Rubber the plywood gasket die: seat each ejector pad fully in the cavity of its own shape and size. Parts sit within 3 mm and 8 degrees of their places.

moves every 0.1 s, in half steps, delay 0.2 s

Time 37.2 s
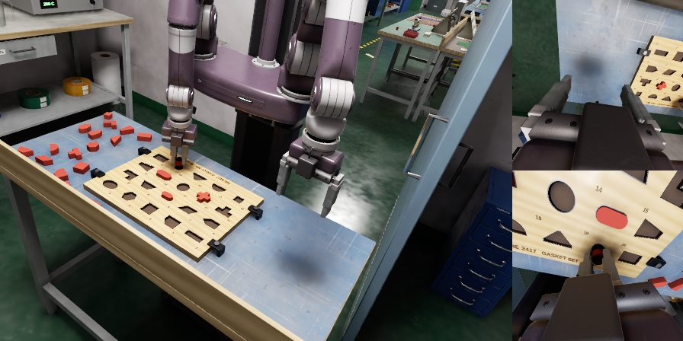C534 R459660485500600509400500504021e459534491 L538615396500600500416500554094e539501437

R498510501
R500504500
R499502498
R499502498
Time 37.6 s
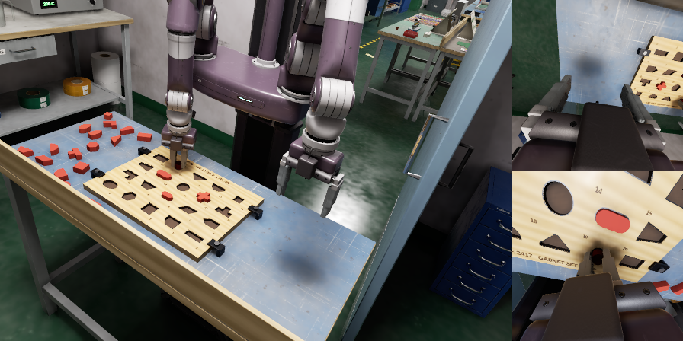C534 R458663485500600509400500504021e458537490 L538615396500600500416500554094e539501437

R501504502497500499500
R501508502490500499500
R500510504484500501500
R498506504487500501500
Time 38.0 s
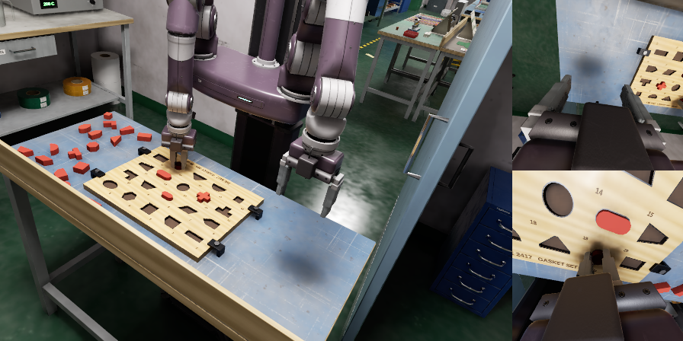C534 R458664485500600507400500504021e458538490 L538615396500600500416500554094e539501437

hold
R499502503
hold
R499502503500500500512
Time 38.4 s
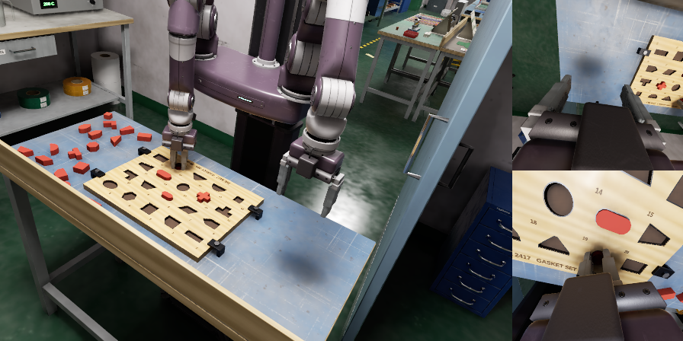C534 R458665485500600500400500504021e458539492 L538615396500600500416500554094e539502437

R499500503e499500491
R500496504e499496484 Le502498499
R502480503e500480488 Le498500501
R498466504e497466495 Le499502503
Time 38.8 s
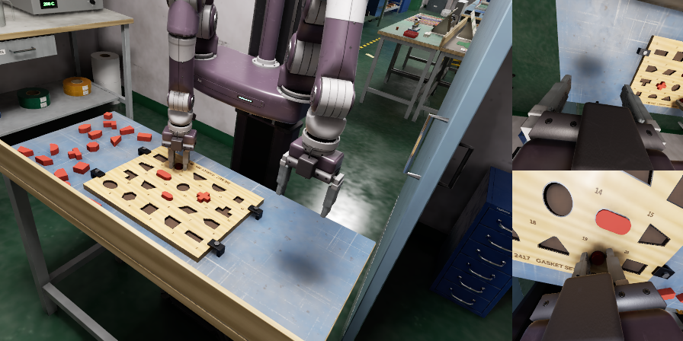C534 R458665485500600500400500504033e458539491 L538615396500600500416500554094e539501437

R485464507500502500500e486466497 Le501500502
R468476513
R443486521500504500500
R420492533500506500500
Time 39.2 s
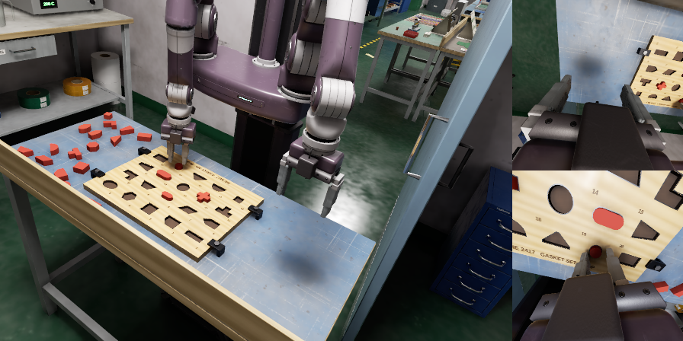C534 R456659486500600500400500505033e457533489 L538615396500600500416500554094e539501437

R399494546500506500500
R386498559500506500503
R385500569500506500500
R388500577501506502500
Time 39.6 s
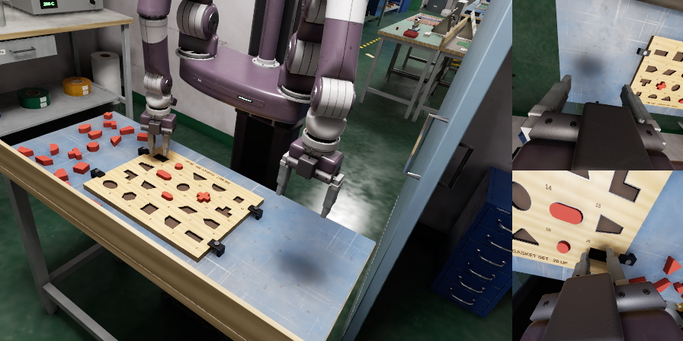C534 R438658493501600500400501508033e441531494 L538615396500600500416500554094e539501437

R392498581501508502500e404500581 Le498500501
R397498585499508503500e406500580 Le501500502
R405500594499506503500e409502585 Le501500502
R407500600501506502500e420502592 Le501500502
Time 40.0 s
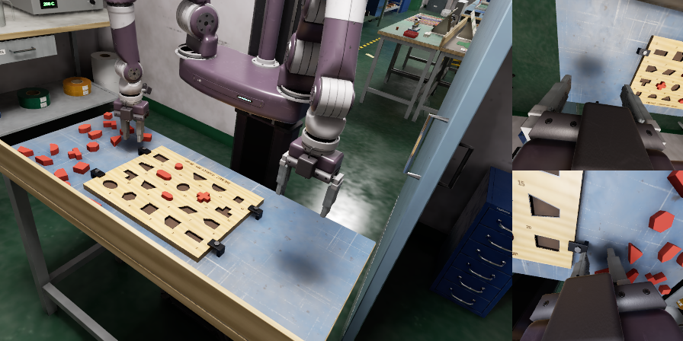C534 R416658507501600500401501513036e419531510 L538615396500600500416500554094e539501437

R413500606501508502500e428502596 Le501500502
R419500609501508502500e437502600 Le501500502
R424500613501506502500e454504601 Le501500502
R430502614501506502500e486510596 Le501500502
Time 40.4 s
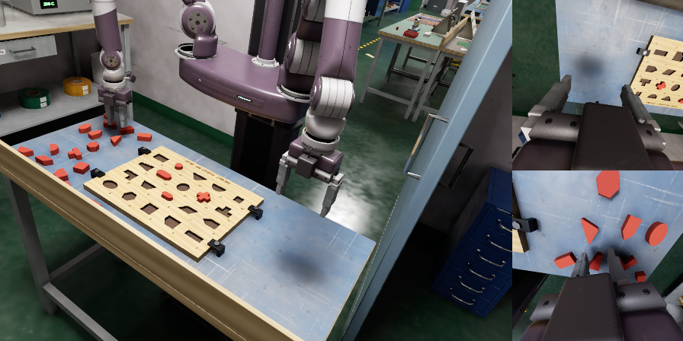C534 R395658531501600499402501518036e401531529 L538615396500600500416500554094e539502437

R441504602501506502500e506514581
R452504586499506503500e511516564 Le500500500
R471506563501504502500
R484508538
